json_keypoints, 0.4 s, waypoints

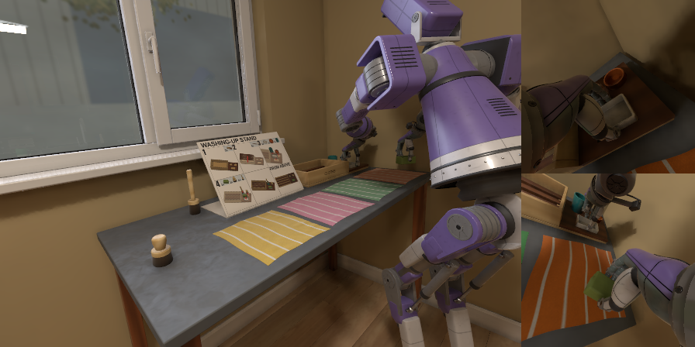R 407 -158 92, 0 0 -100, 100 0 0, 39, tips 14 18 124, 23 72 125, 6 72 126, -10 43 56. L 651 -9 41, 0 0 -100, -88 -48 0, 53, tips 15 -12 124, 24 -80 126, 6 -80 125, -10 -43 56. Base. Camera -678 688 329, 97 -13 -21, -15 -99 -8
{"right": {"points": [407.5, -157.5, 211.5, 377.7, -157.6, 91.6, 436.9, -157.6, 91.5], "thumb": [14.5, 17.8, 124.3], "index": [23.5, 71.9, 125.2], "middle": [6.2, 72.0, 125.6], "ring": [-10.0, 42.8, 55.9]}, "left": {"points": [650.6, -8.6, 160.6, 618.9, -26.3, 40.6, 683.0, 8.8, 40.7], "thumb": [15.3, -12.2, 124.2], "index": [23.9, -80.2, 125.8], "middle": [6.0, -80.4, 125.4], "ring": [-9.8, -42.7, 56.4]}, "base": [0.0, 0.0, 0.000]}

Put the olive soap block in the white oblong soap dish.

{"right": {"points": [407.9, -157.5, 212.0, 385.3, -157.6, 92.0, 430.0, -157.6, 92.0], "thumb": [16.2, 32.6, 122.3], "index": [22.9, 64.4, 124.1], "middle": [6.5, 65.6, 123.2], "ring": [-10.0, 42.8, 55.8]}, "left": {"points": [651.0, -8.2, 158.8, 619.3, -25.8, 38.9, 682.1, 8.5, 38.7], "thumb": [15.3, -12.0, 124.2], "index": [23.9, -80.7, 126.3], "ring": [-9.8, -42.3, 56.7]}, "base": [-0.1, 0.1, 0.000]}
